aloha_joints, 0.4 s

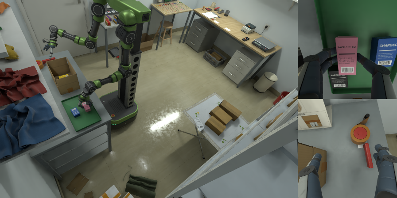R joints 36 11 99 53 -103 57, 571 -409 191, 57 0 -82, 0 -100 0, 126, tips 0 -75 145, 12 74 146, -12 74 147. L joints 5 -8 103 5 -54 166, 484 257 47, 1 7 -100, 99 -10 1, 37, tips 0 27 144, 12 -29 146, -12 -26 146. Torso joints 715. Base. Camera 698 1181 1333, -47 -43 -77, -80 58 16
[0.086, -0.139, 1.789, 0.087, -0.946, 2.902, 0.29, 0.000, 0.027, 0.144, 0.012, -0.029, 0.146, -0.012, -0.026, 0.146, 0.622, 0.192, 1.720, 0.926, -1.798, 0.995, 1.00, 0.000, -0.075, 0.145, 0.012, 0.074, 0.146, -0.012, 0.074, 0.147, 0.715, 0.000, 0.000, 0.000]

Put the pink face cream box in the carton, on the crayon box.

[0.002, -0.153, 2.015, 0.123, -1.098, 2.852, 0.18, 0.000, 0.011, 0.140, 0.012, -0.013, 0.142, -0.012, -0.013, 0.143, 0.622, 0.191, 1.720, 0.926, -1.798, 0.995, 1.00, 0.000, -0.076, 0.145, 0.012, 0.073, 0.147, -0.012, 0.073, 0.147, 0.715, 0.000, 0.000, 0.000]
